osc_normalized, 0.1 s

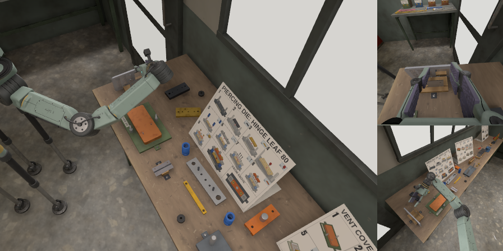R 749 178 990, -42 72 -56, 88 46 -6, 46. Base. Camera 921 -778 1892, 3 57 -82, 100 -2 3

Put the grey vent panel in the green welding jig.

[0.100, 0.006, -0.052, 0.073, 0.019, 0.021, 0.24, 0.000, 0.000, 0.000]
